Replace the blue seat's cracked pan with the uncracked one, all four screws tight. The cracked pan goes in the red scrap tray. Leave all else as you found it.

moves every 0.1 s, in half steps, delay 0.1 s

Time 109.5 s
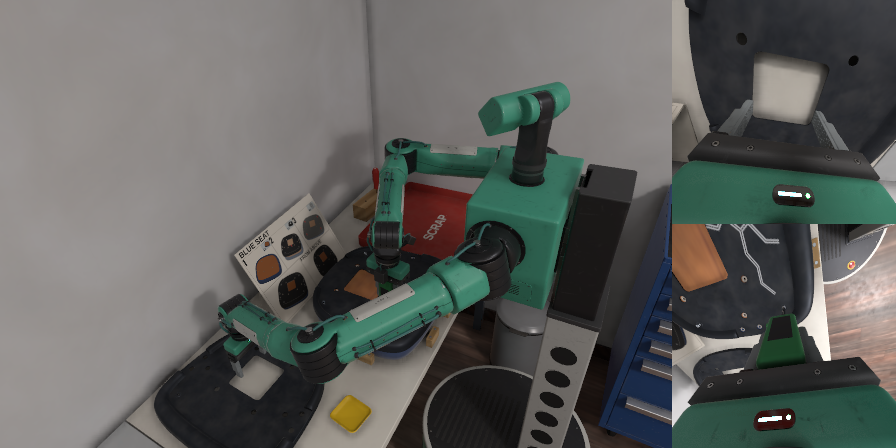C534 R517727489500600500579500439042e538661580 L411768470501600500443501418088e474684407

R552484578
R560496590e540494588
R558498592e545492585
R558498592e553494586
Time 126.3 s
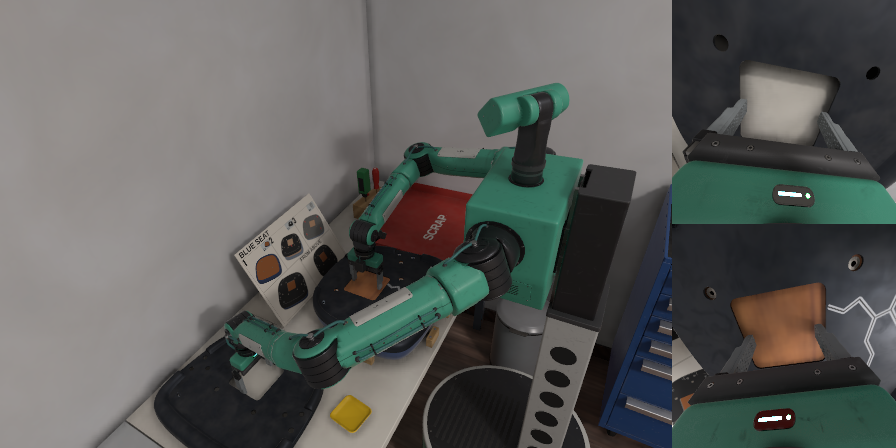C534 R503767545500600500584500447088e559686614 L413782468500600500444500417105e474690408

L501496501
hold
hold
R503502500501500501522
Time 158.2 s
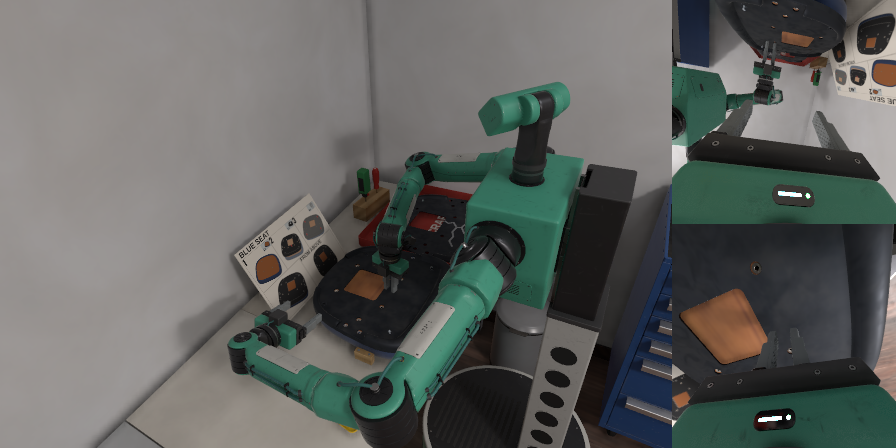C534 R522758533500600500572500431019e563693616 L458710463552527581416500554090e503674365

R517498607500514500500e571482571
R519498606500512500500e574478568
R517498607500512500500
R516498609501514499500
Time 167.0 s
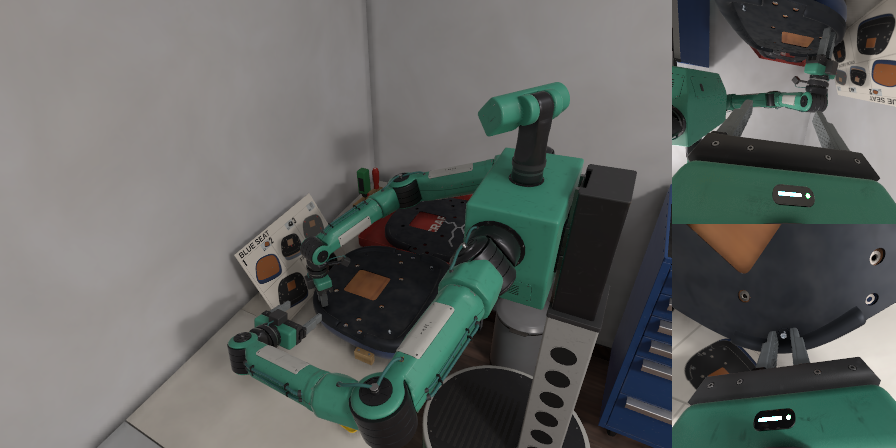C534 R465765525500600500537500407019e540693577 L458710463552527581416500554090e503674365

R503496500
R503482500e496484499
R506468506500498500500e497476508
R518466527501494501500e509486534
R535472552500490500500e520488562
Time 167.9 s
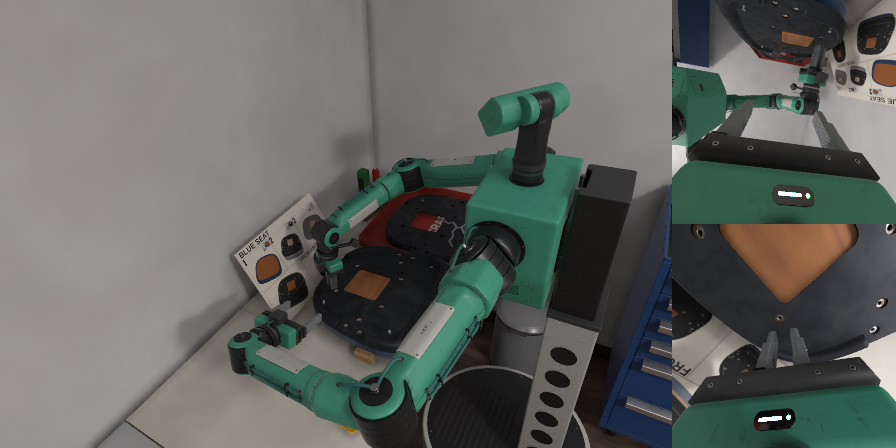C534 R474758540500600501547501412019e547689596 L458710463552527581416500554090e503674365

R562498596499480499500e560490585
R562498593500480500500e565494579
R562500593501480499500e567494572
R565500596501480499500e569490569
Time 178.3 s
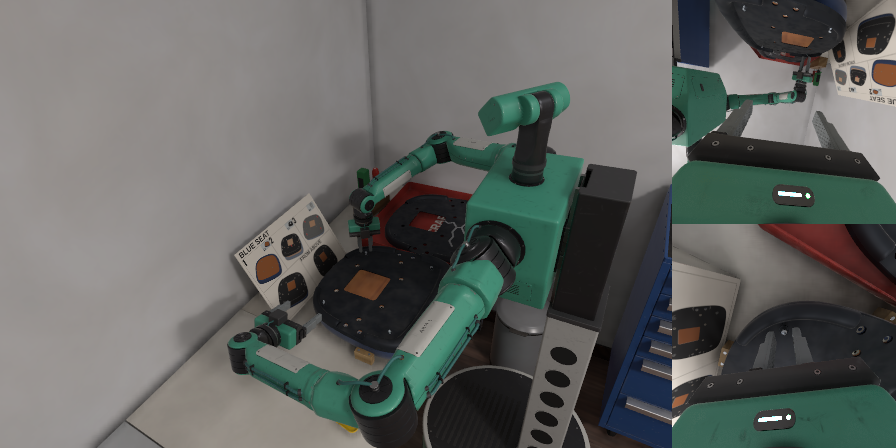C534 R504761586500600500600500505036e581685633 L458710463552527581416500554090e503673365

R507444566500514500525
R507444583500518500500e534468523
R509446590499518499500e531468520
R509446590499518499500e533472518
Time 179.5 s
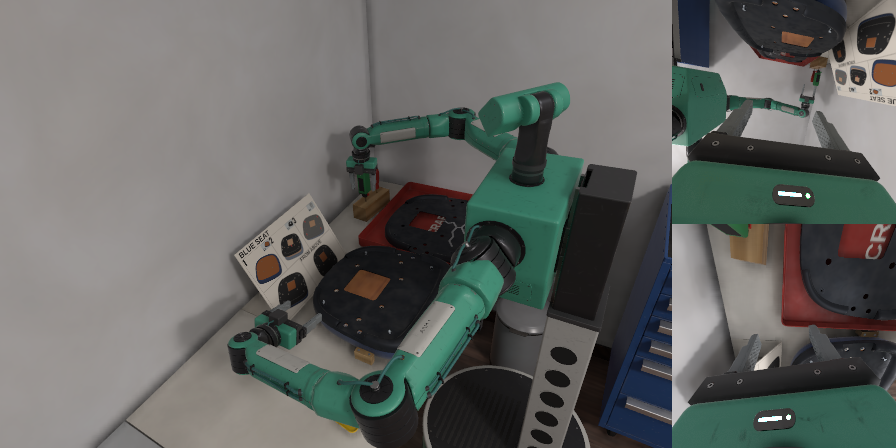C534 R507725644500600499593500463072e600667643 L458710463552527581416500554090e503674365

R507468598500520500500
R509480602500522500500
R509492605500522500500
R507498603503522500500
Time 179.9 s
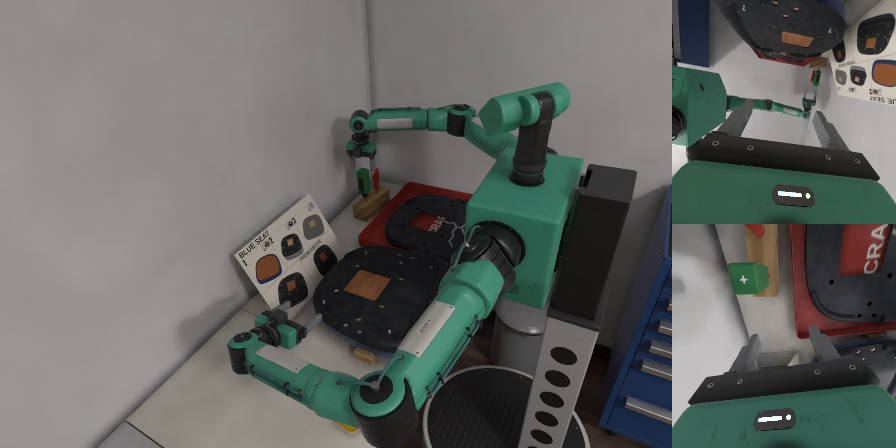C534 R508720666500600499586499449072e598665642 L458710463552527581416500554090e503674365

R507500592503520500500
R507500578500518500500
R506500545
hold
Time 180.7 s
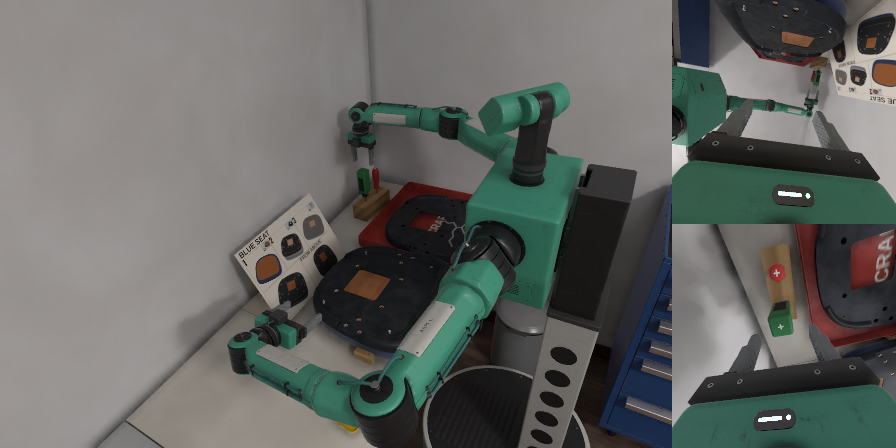C534 R509720683500600500579500439072e592666640 L459710463552527581416500554090e503674365

R496566504e479526490
R497584503500498500500
R501586501
R503584500
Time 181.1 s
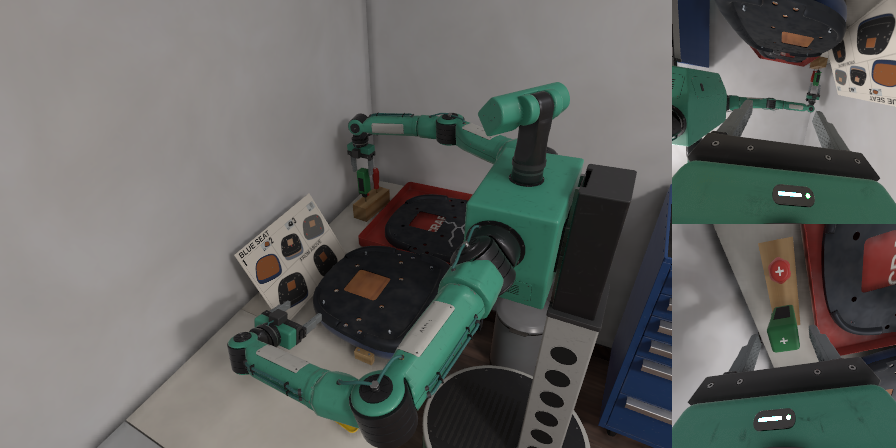C534 R508735683501600500580499440072e590671639 L458710463552527581416500554090e503674365

R503574500
R503544500
hold
hold
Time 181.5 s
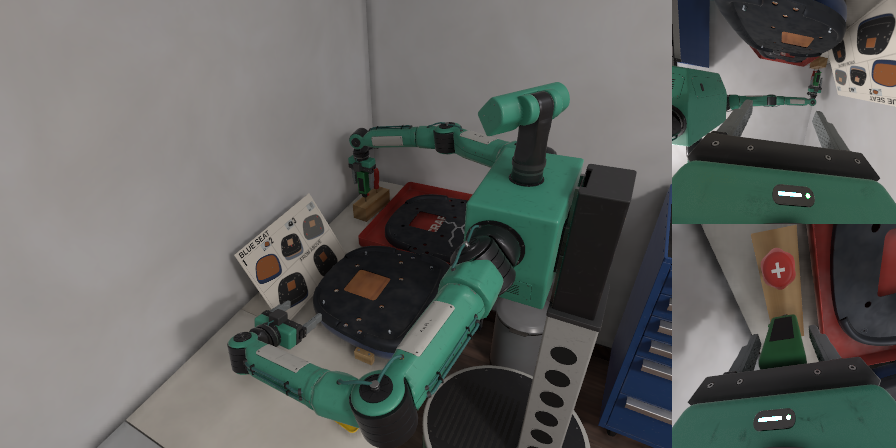C534 R508748684500600500580500440072e588678637 L458710463552527581416500554090e503674365

R504498499501500501460
R503498500501500501460
R503500500500500500460
R501498499499500501460
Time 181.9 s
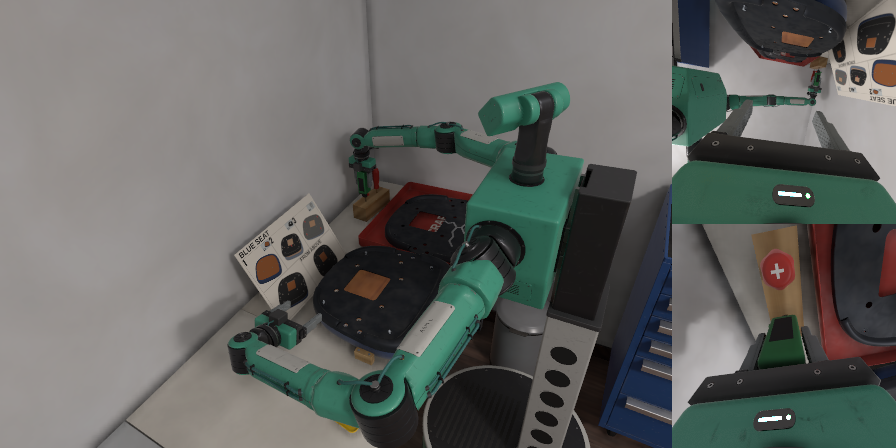C534 R508748684500600501580500440043e589678638 L459710463552527581416500554090e503674365

R501498499499500501490
R503498497500500500490
R503498497500500500490
hold
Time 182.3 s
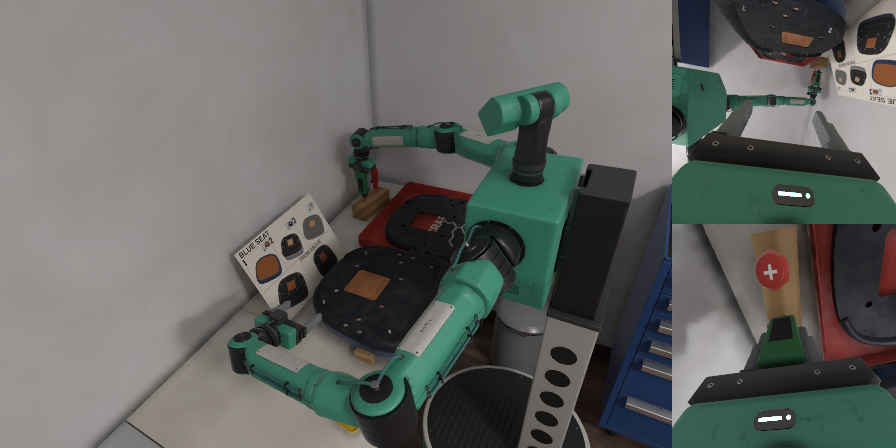C534 R508748683500600501580500440042e588678638 L458710463552527581416500554090e503674365

hold
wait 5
R504466499
R504432499
R504410499e503454503
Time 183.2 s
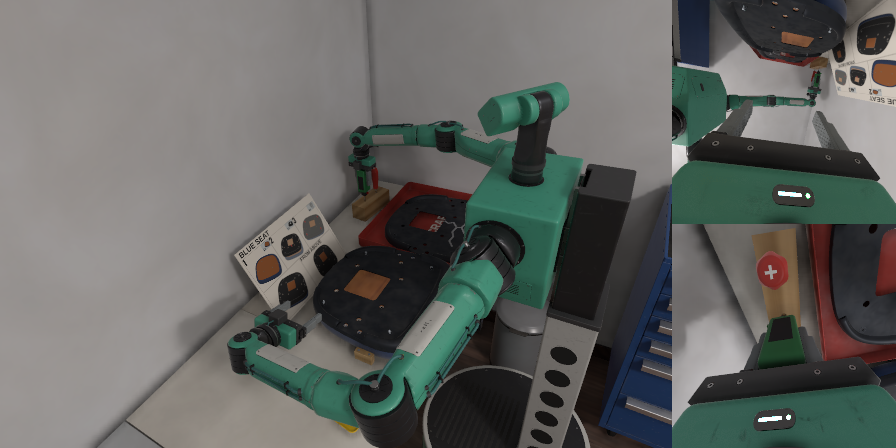C534 R508744683500600500580500440042e589678638 L458710463552527581416500554090e503674365

R504406493
R504406476
R506414455500498500500
R507438425
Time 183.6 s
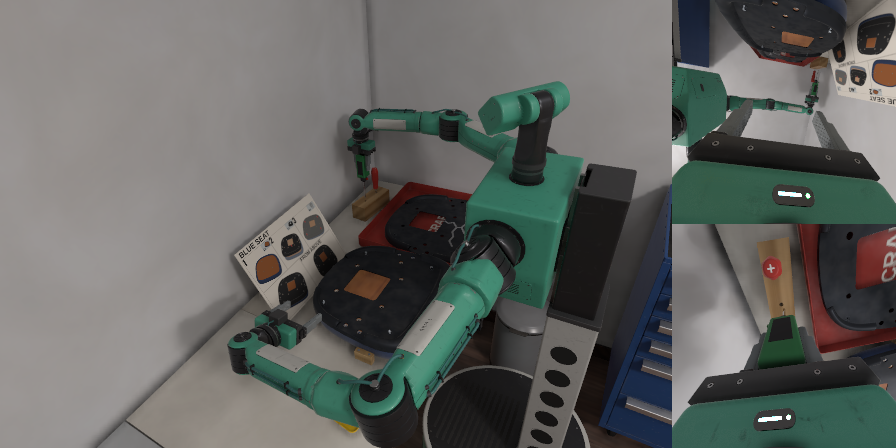C534 R508722678500600500580500440042e594666641 L458710463552527581416500554090e503673365

R508464404500498500500e535482513 L507498504
R510480391500498500500e528490511 L518498527
R508482390e521494507 L533498555
R508482390500498500500e511490503 L547498581
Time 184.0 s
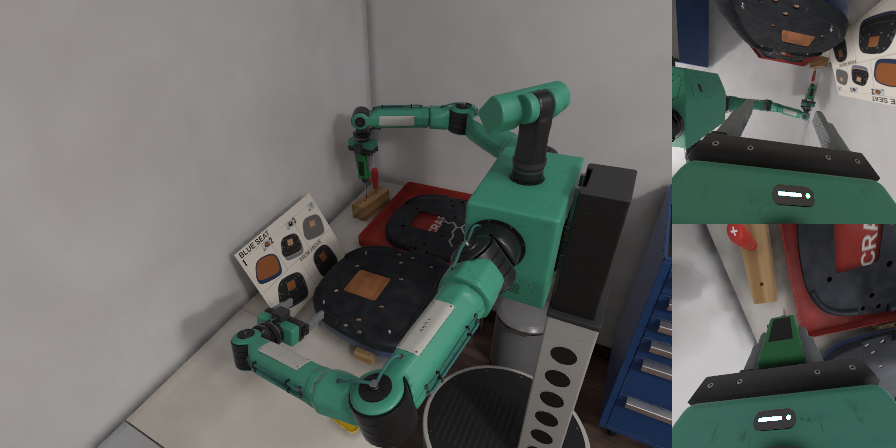C534 R510717656500600501581501441042e602663644 L462710469552527581416500554090e502674366

R508482393e503490500 L553498592
R507480391499498501500e496492499 L555496595
R507480388 L558496597
R507484388 L558498597
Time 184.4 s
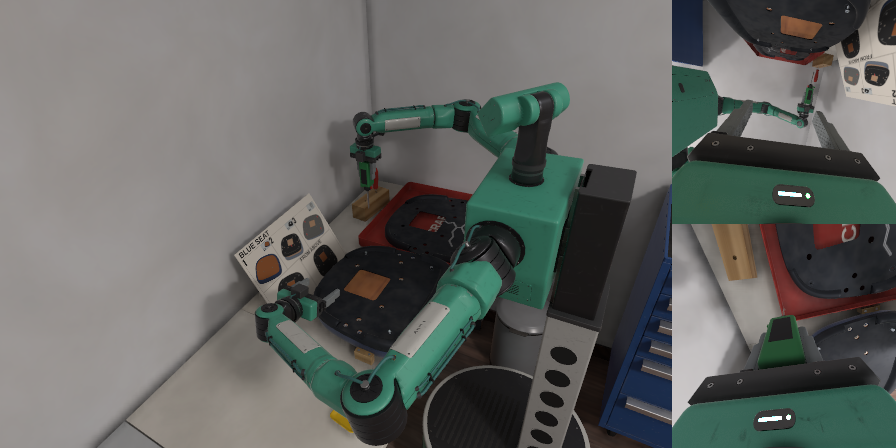C534 R511714635499600501582501442042e604661644 L472710487552527581416500554090e499678369

R507482388500498500500 L558498597
R507482388 L557498596e461528548
R507482388499498499500 L557496596
R507482388497496500500 L557496596
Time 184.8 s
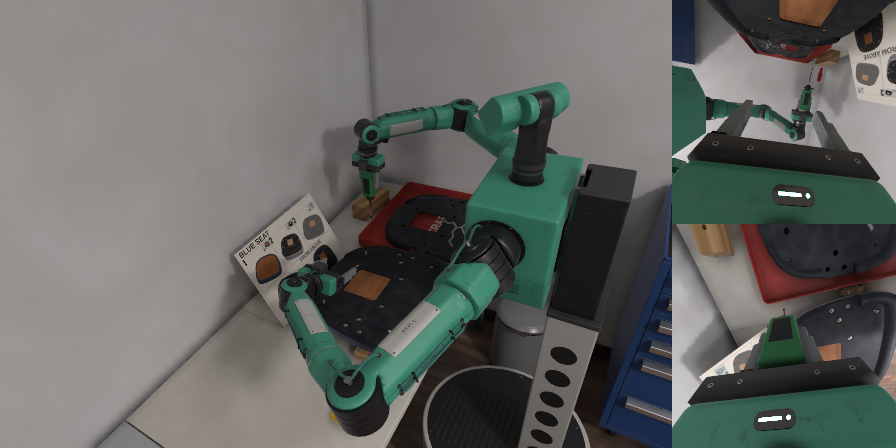C534 R512710611500600501582501443042e600660643 L484710508552527581416500554090e492684377

R508482390e459486482 L557500596
R508480390e456482479 L557498599
R507480388500498500500e449482475 L557498599
R507482388 L555498597
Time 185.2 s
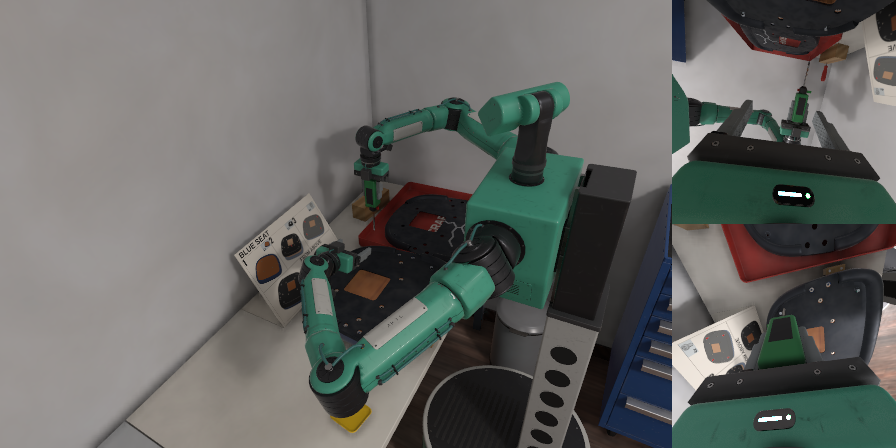C534 R513707584500600500583500445042e589656638 L497710532552527581416500554090e481692396

R507482391499498501500 L555498595e459510592
R507484405499498501500 L550500583e465504584
R507486425 L540498568e473500572
R507490456 L526498540
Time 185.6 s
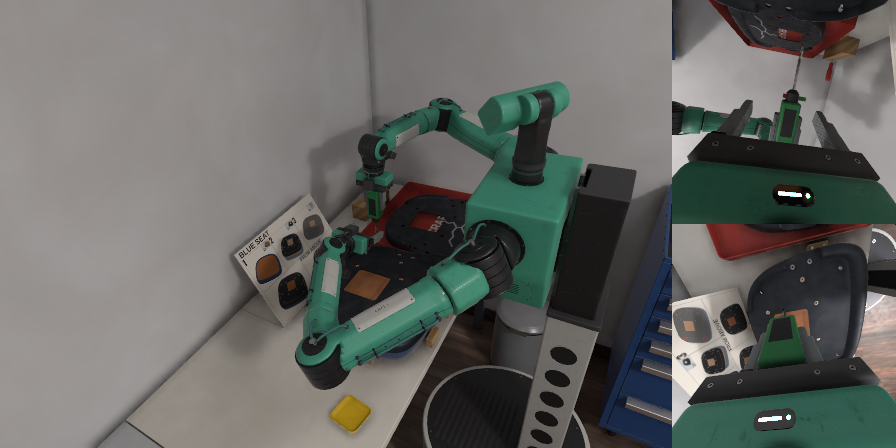C534 R514704566500600500584500446042e580653632 L506710549552526581416500554090e475694410

R503494486
hold
hold
hold
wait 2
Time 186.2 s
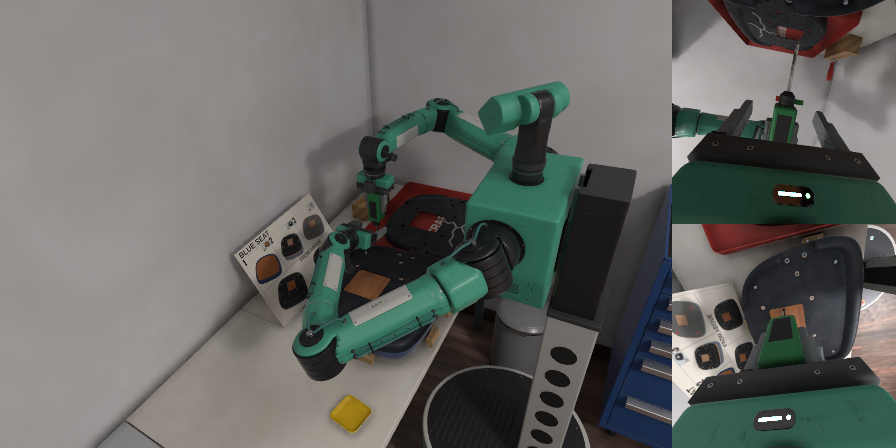C534 R514703562500600500584500446042e577653630 L508710552552527581416500554090e473693415

R503498500 L503500500
hold
hold
hold
L517504525
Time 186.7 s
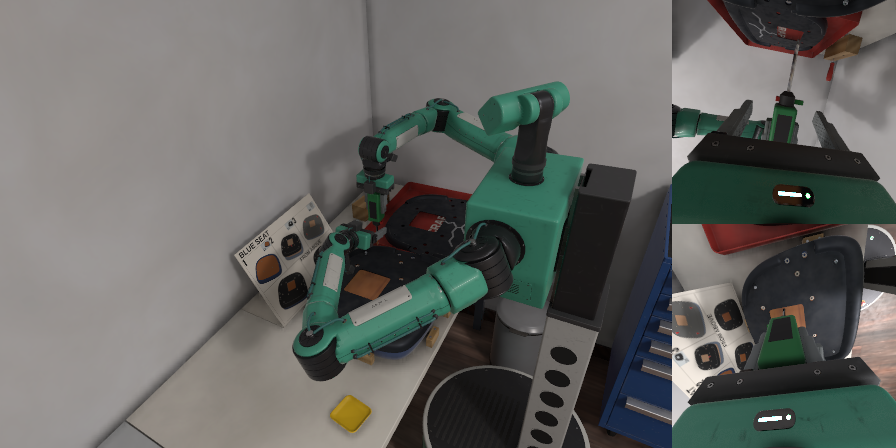C534 R514704562500600500584500446042e577653630 L508710552552527581416500554090e473694415

L530510549
R503496503 L535512558
L533510552e486496559
L531506528e490492538
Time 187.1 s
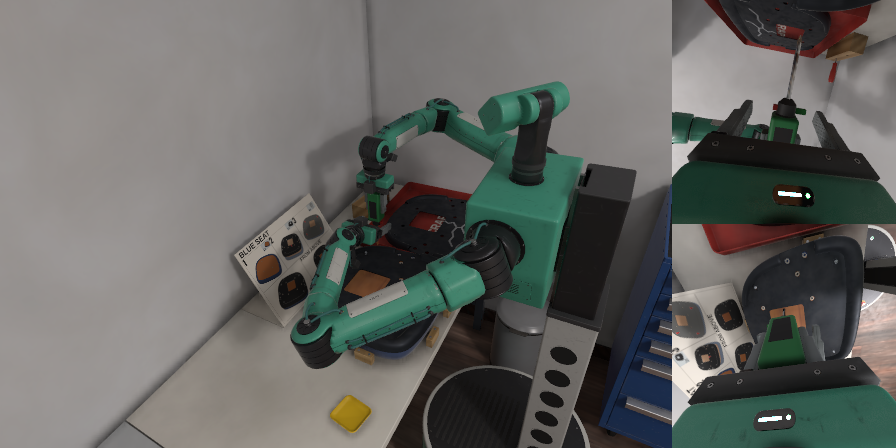C534 R514704563500600500584500446042e577653630 L514713563552527581416500554090e470694427

L528502503
L527498487
L524498484
L517498489
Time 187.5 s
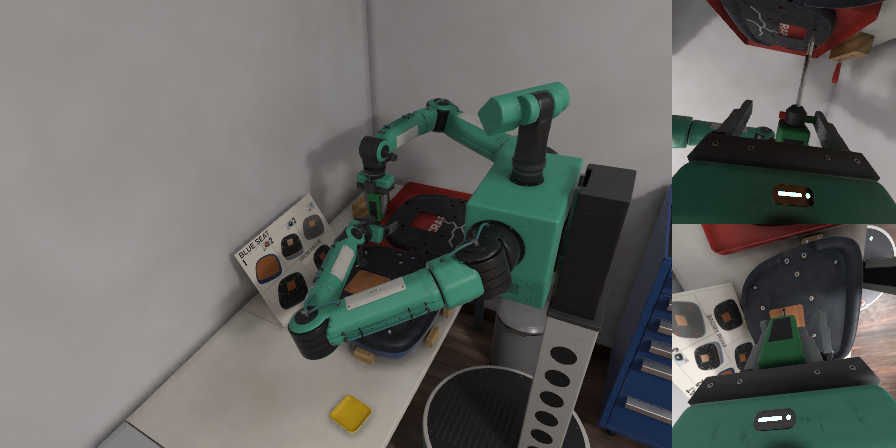C534 R515703562500600500584500446042e577653630 L519713562552527581416500554090e469692428

L504496496
L482492484
L460488469
L453484451e515508442
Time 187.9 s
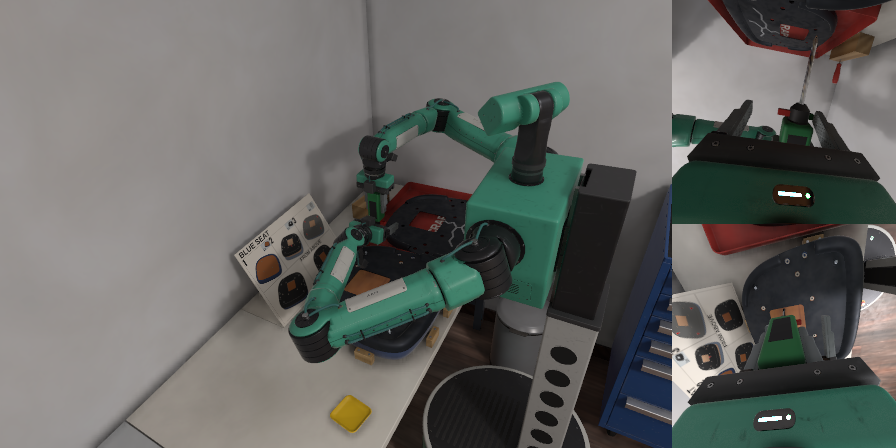C534 R514704563500600500584500446042e577653630 L515712559552527581416500554090e471693423

L462482442e517500441
L479488462
L496496487
L501498501
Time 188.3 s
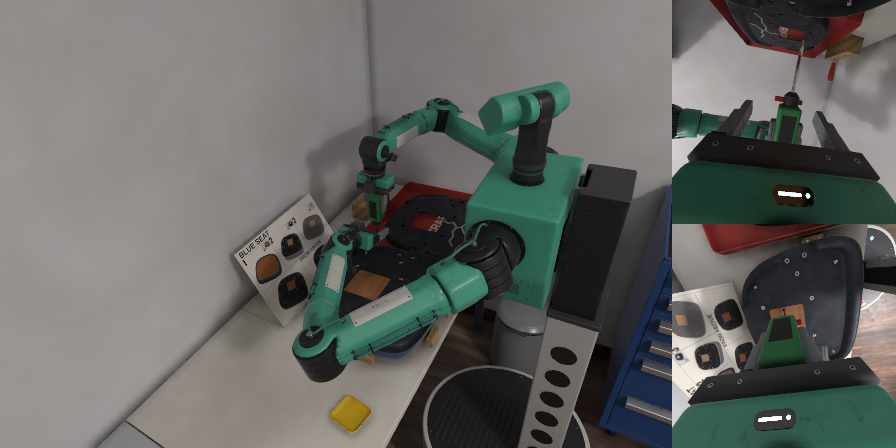C534 R514703562500600500584500446042e577653630 L510710551552527581416500554090e473693414

hold
hold
hold
L504498499
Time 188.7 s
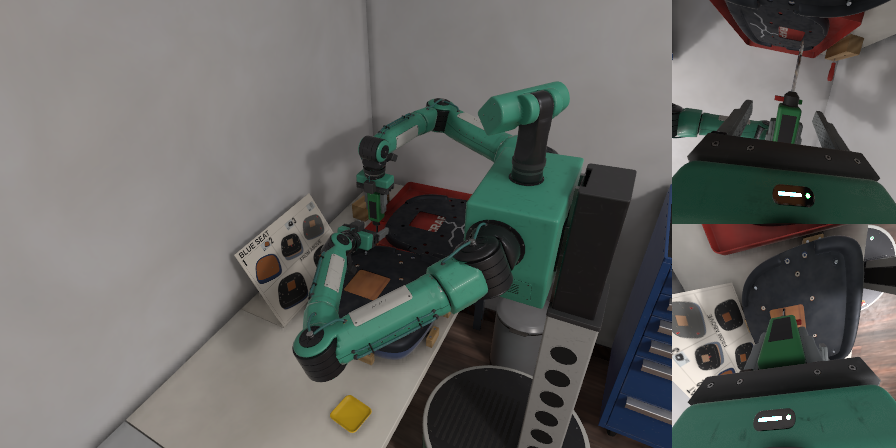C534 R514703562500600500584500446042e577653630 L510710551552527581416500554090e473693414

hold
hold
R494512520 L486498472
R485528541 L469498441
R477538554 L455498418e531496421
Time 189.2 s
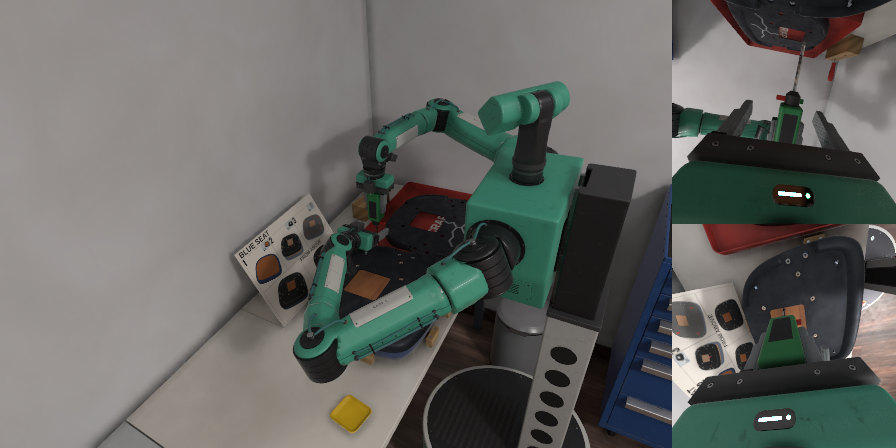C534 R513706566500600500584500446042e579655632 L507710547552527581416500554090e476694407

R473542561 L450498408e537488415
R475546565 L447498405e541486416
R476544564 L446498404e542482424
R479546552 L447498405e541478431
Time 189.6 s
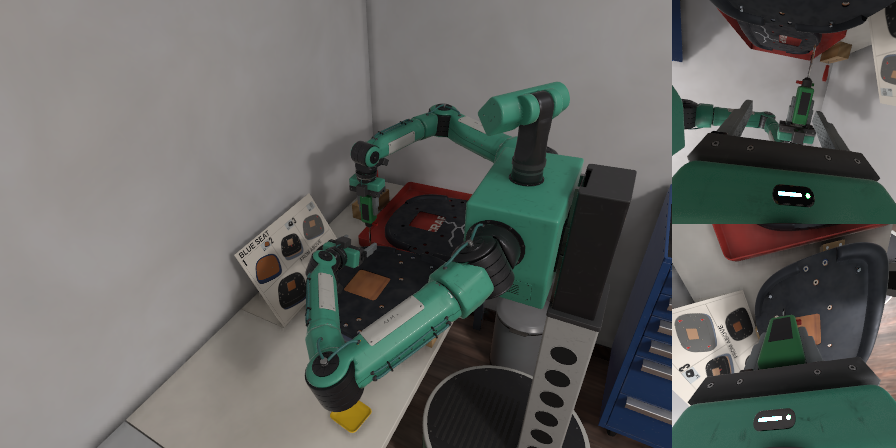C534 R508715577500600500584500446042e581660634 L497710529552527581416500554090e482691393

R485542541 L446500404e539472438
R493524521 L447500405
L446498404
L446498404
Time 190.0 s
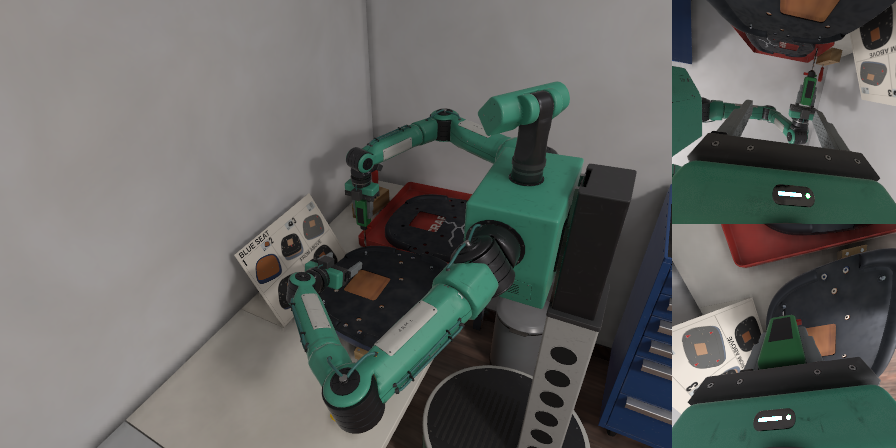C534 R504724586500600500584500446042e583665635 L483710506552527581416500554090e494683375

L446498407
L453498417
L463500432
L479500462
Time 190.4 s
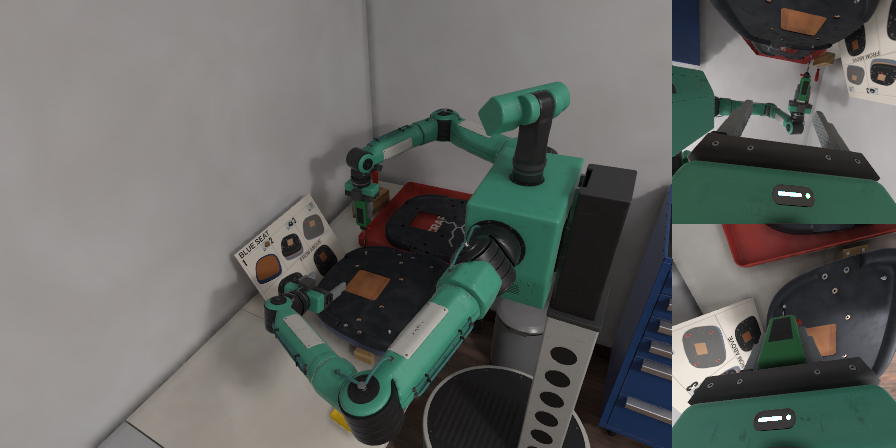C534 R504723586499600500584501446042e583665635 L473710488552527581416500554090e499679369

L494498489
hold
hold
hold
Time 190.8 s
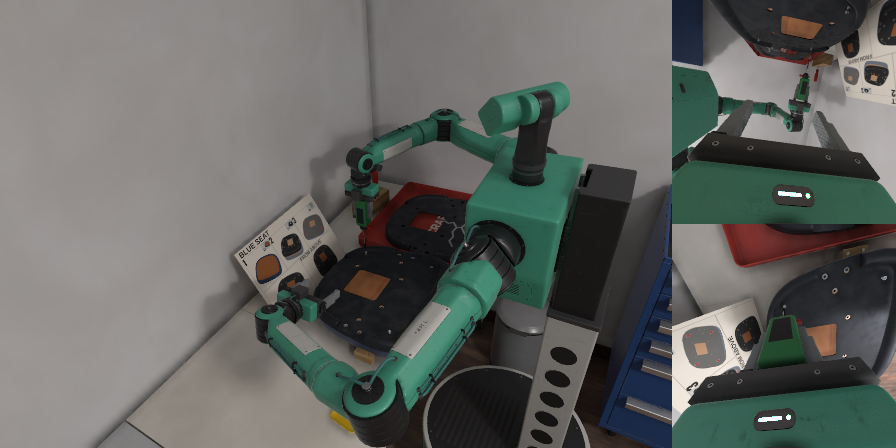C534 R504724586500600500584500446042e583665635 L470710483552527581416500554090e500677368

hold
R503510500
R503524500
R503524500
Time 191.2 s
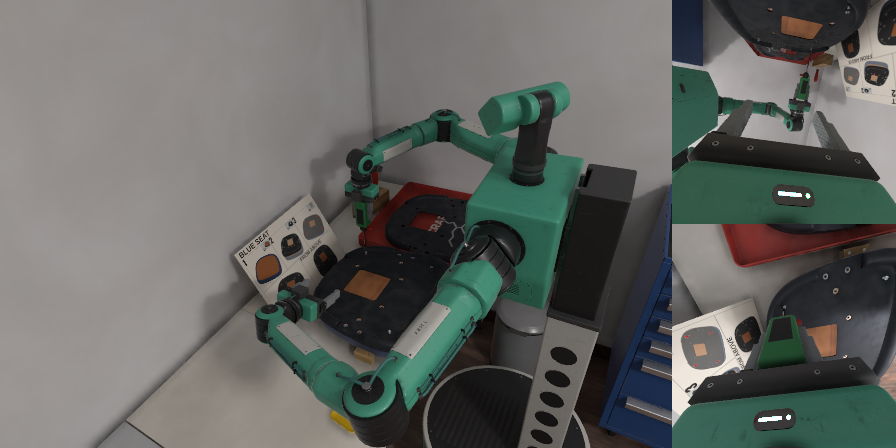C534 R504726586500600500584500446042e583665635 L470710483552527581416500554090e500677368

R503514500
R503510500
R503512500
R503512500
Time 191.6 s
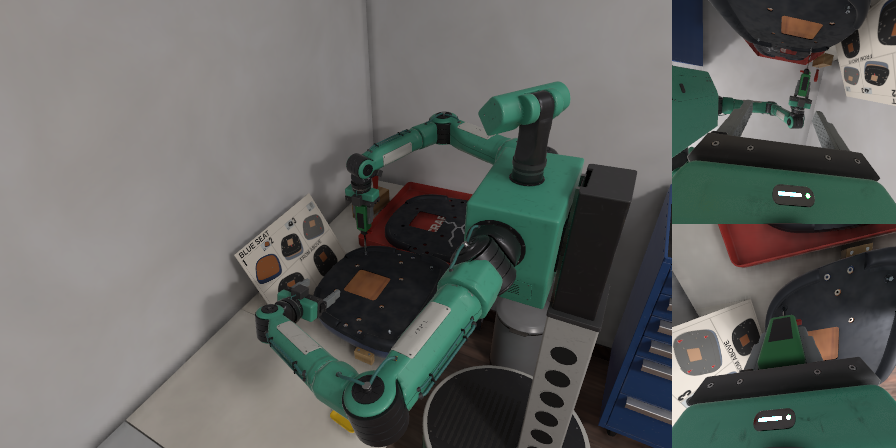C534 R504729586500600500584500446042e582667635 L470710483552527581416500554090e500677368

hold
hold
R501514501
hold
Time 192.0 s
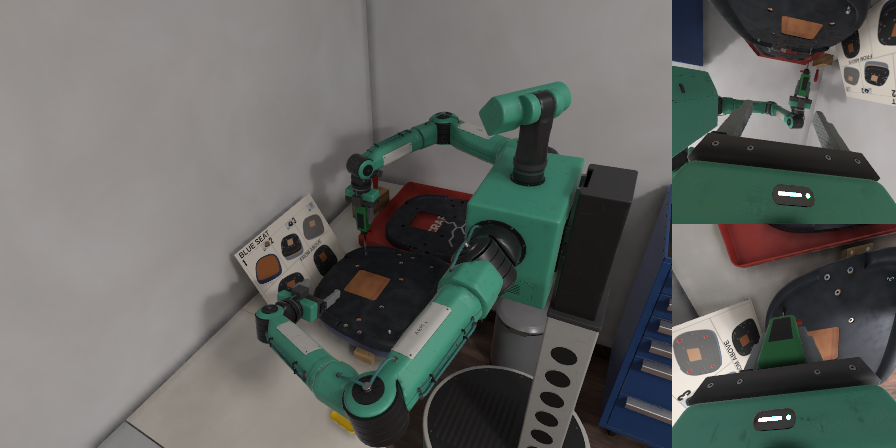C534 R504729585500600500584500446042e582667635 L470710483552527581416500554090e500678368

hold
hold
hold
R504514501
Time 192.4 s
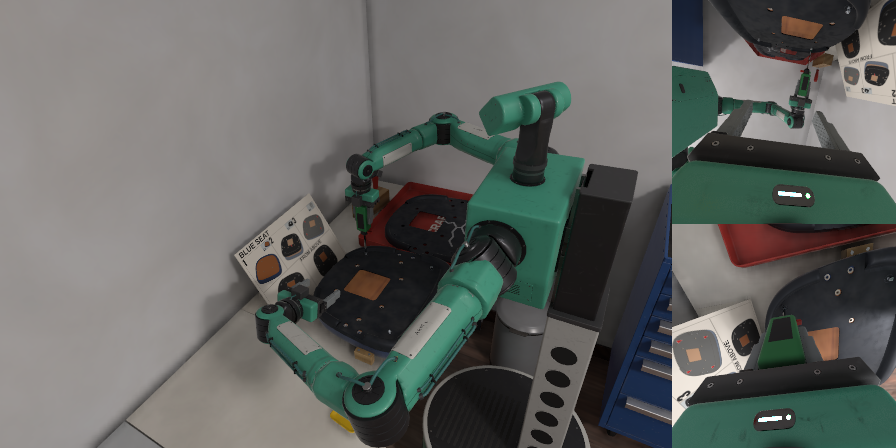C534 R504729585500600501584500446042e582668635 L470710483552527581416500554090e500678368

hold
hold
hold
R501512501
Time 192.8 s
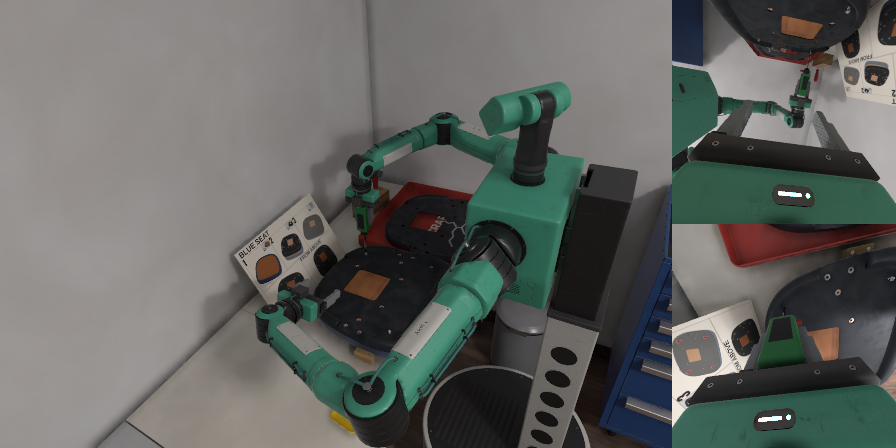C534 R504729586500600500584500446042e582668635 L470710483552527581416500554090e500678368

R501512501
hold
R503512500
hold
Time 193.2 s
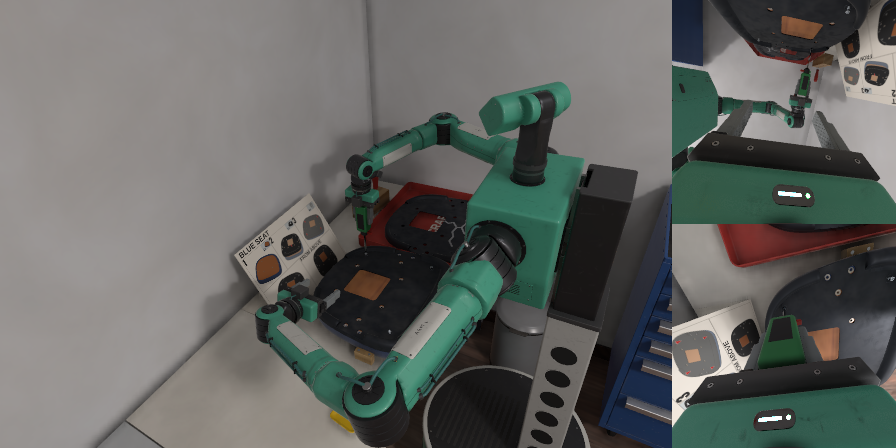C534 R504730586500600500584500446042e582668635 L470710483552527581416500554090e500678368

R503512500
hold
R503512503
hold
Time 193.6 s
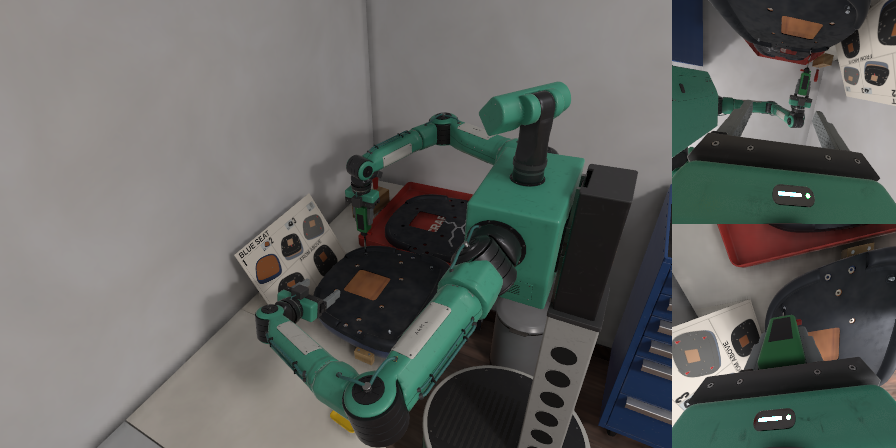C534 R504730585500600501584500446042e582668635 L470710483552527581416500554090e500678368

R504512501
R503512500
hold
R501512501500500500500
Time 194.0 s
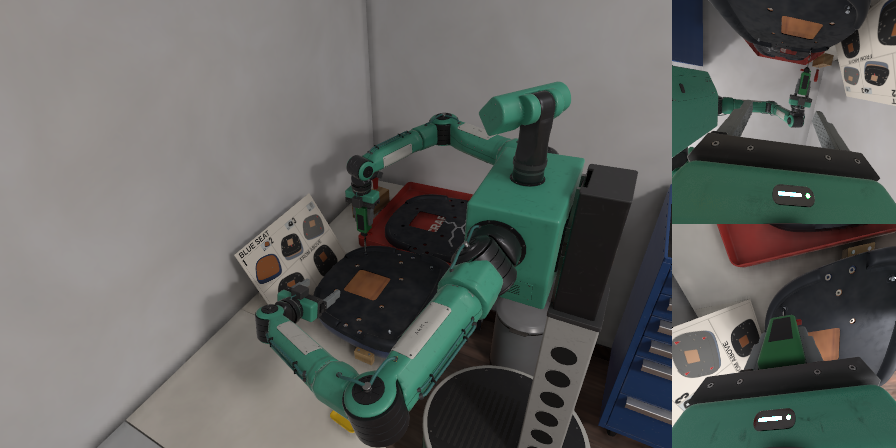C534 R504730586500600500584500446042e582668635 L470710483552527581416500554090e500678368

hold
hold
hold
R504512501
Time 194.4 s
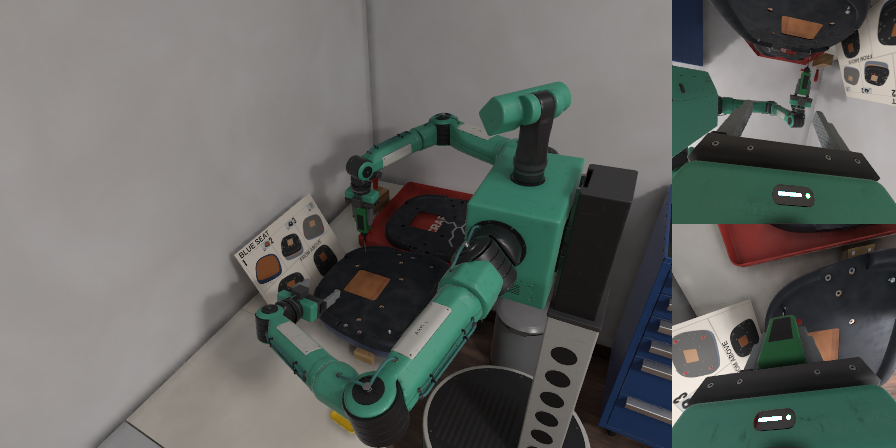C534 R504730585500600500585500447042e582668635 L470710483552527581416500554090e500678368

hold
hold
hold
hold
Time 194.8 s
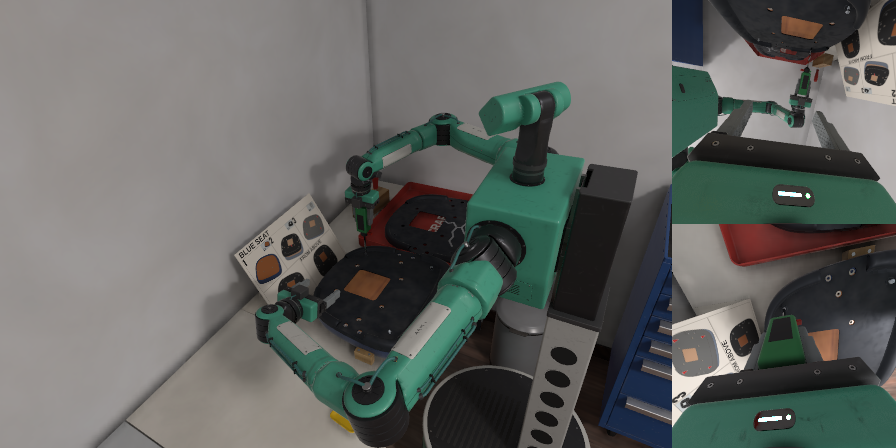C534 R504730585500600501585500448042e582668635 L470710483552527581416500554090e500678368

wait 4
R504504501
R504498501
R504498501499498501500e499496501
R504496501499492501500e497494497
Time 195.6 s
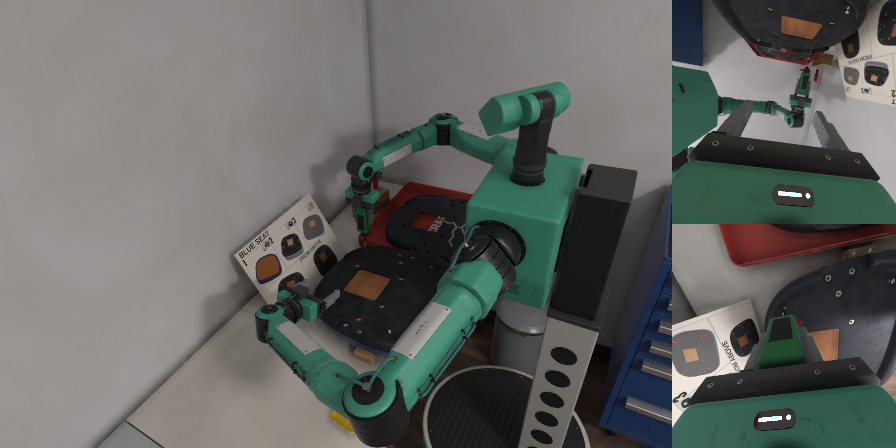C534 R504730585500600501585500447042e582668635 L470710483552527581416500554090e500678368

R503490500
R503484500
hold
hold
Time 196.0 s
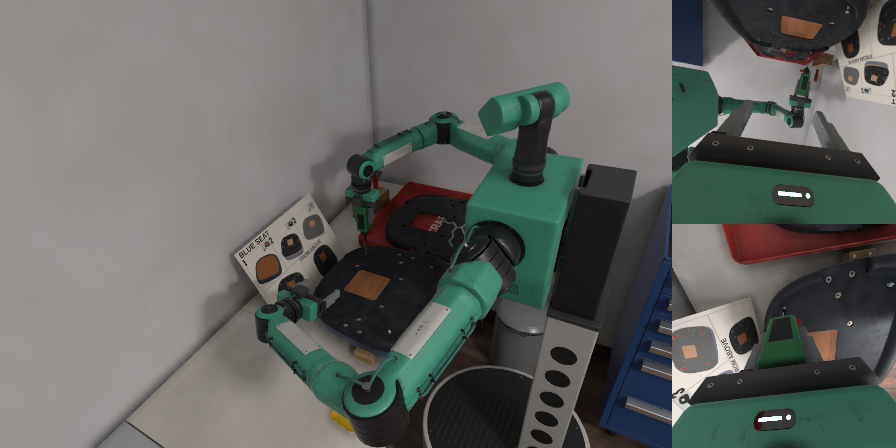C534 R504729586500600500587500450042e583667635 L470710483552527581416500554090e500678368

hold
R491476483500504500500
R477458460500510500500
R462466434
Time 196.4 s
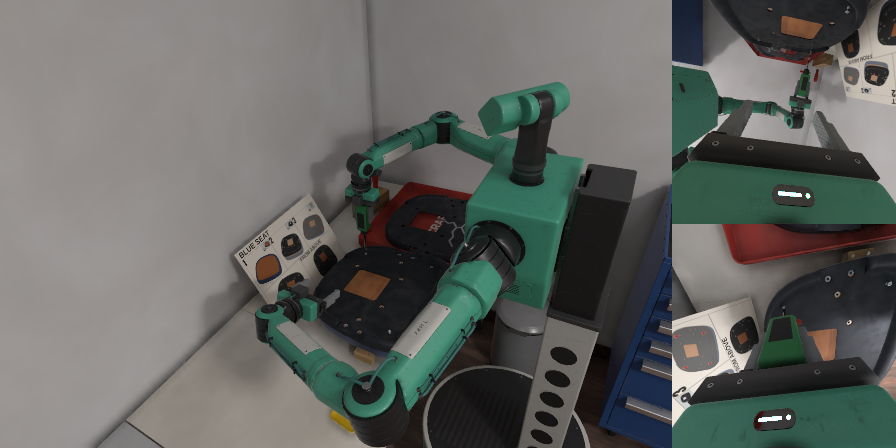C534 R503727584500600500586500449042e582666634 L470710484552527581416500554090e500678368

R452488415500500500500e425492445
R446496410
R446496410500498500500
R447496411
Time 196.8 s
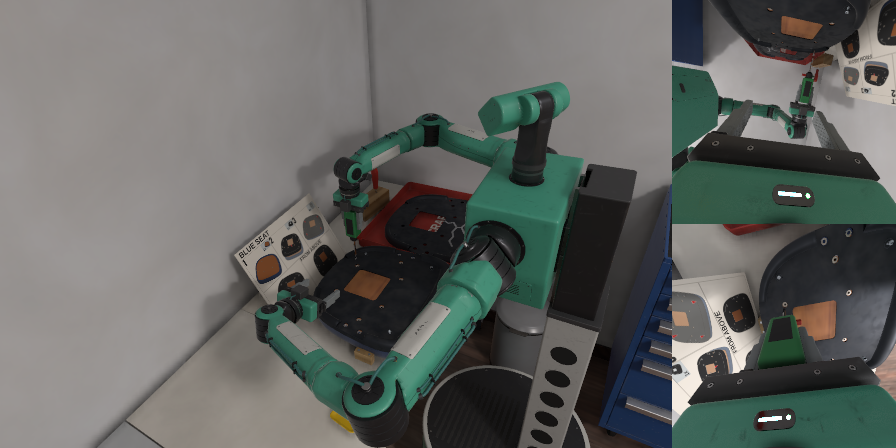C534 R491723565501600500585500447042e563664620 L470710483552527581416500554090e500678368

R446496410500496503500
R446496410e433502417
R447496408499498501500e436500411
R447496408499498501500e442500405
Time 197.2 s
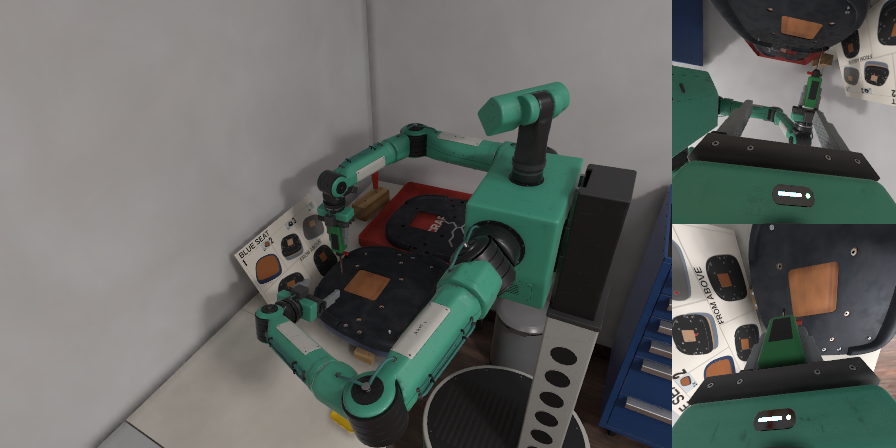C534 R478723546500600500586500449042e549664602 L470710483552527581416500554090e500677368

R447498411e447502403 Le496506504
R452496421500498500500e457502407
R462492436 Le496496504
R480498463
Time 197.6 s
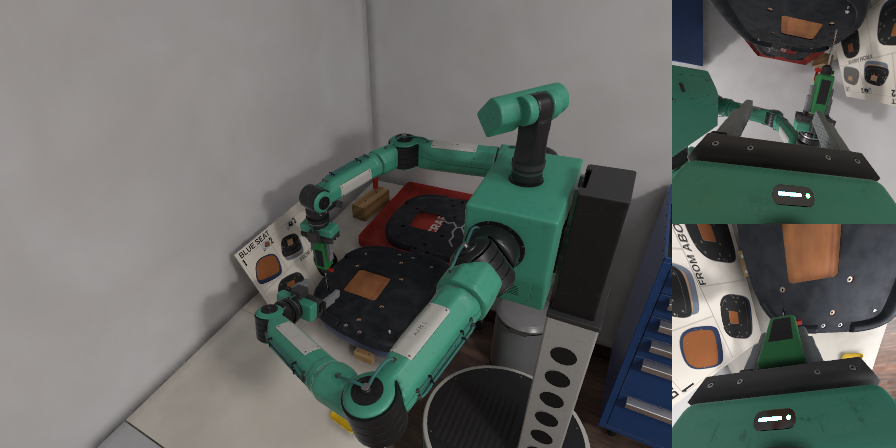C534 R468723529501600500587500450042e541664587 L470710483552527581416500554090e500678368

R496494490500498503500
hold
hold
hold
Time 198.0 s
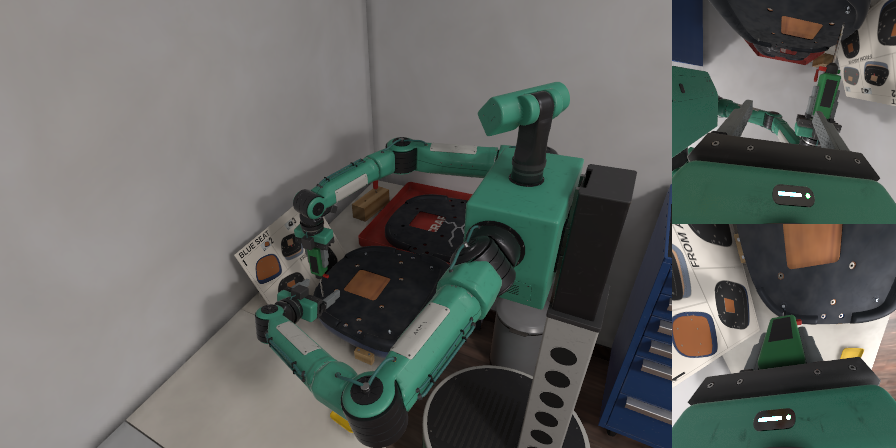C534 R465723525500600500587500451042e539664582 L470710484552527581416500554090e500677368

hold
R501512501
R501526504
R503526503
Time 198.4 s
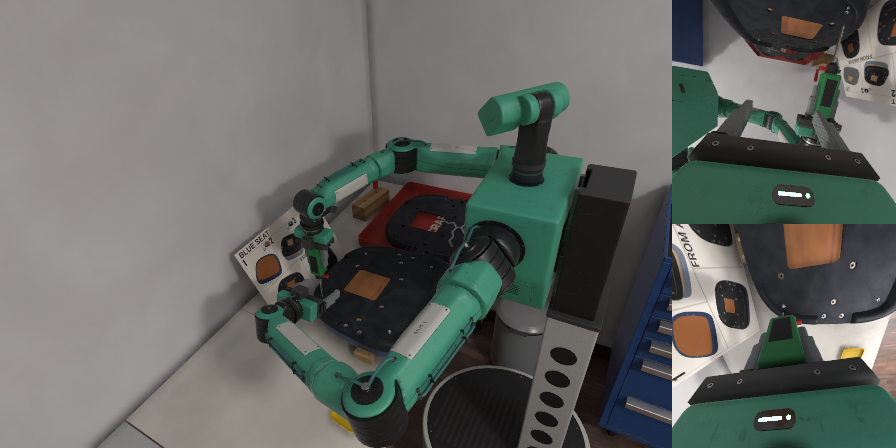C534 R465724524500600500587500451042e538665582 L470710483552527581416500554090e500677368

R501516501
R503510500
R503512500
hold
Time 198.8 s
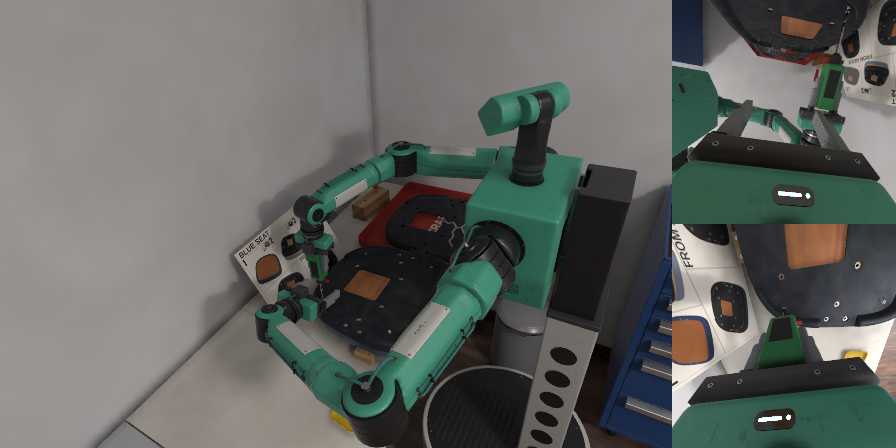C534 R465729525500600500587500451042e538667581 L470710483552527581416500554090e500677368

hold
hold
R503514500
hold
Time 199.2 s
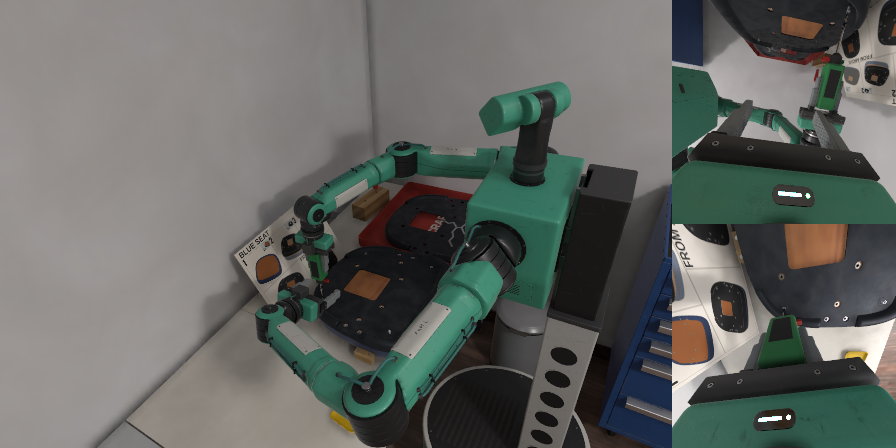C534 R465729525500600500587500451042e538667581 L470710483552527581416500554090e500677368

hold
hold
hold
R503514500
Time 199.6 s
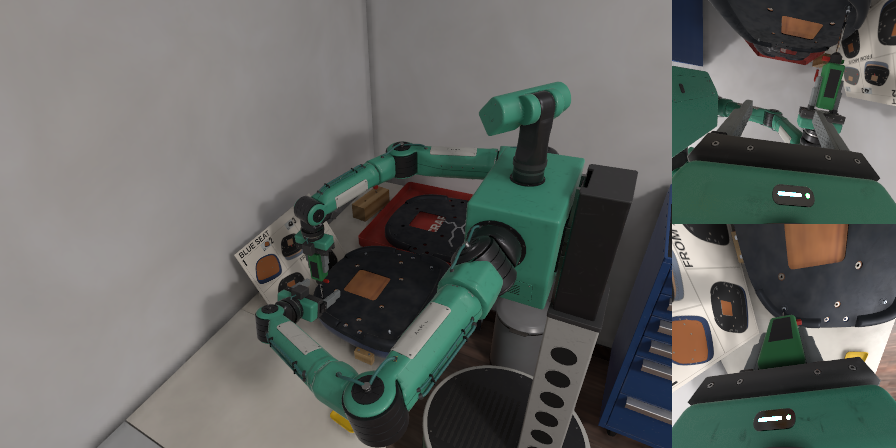C534 R465729525500600501587500451042e538668581 L470710483552527581416500554090e500677368

hold
hold
hold
hold
